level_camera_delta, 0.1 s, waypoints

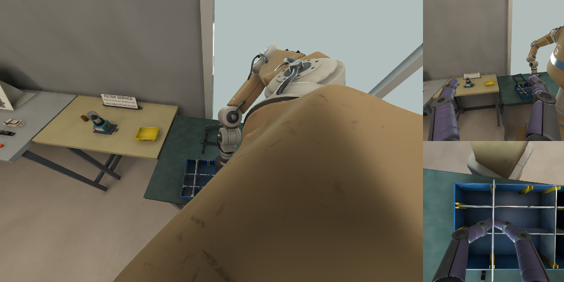R 59 631 219, -3 94 -33, -100 0 7, 0, tips 0 -7 145, 0 5 146. L -469 206 -198, 22 7 97, 97 3 -22, 126, tips 0 75 146, 0 -74 147. Base. Head -58 56. Camera 709, 0 83 56, 100 0 0

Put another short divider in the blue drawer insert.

R500509499503500502500t500520488i500469480 L500500500500500500500 B500500500 E501500
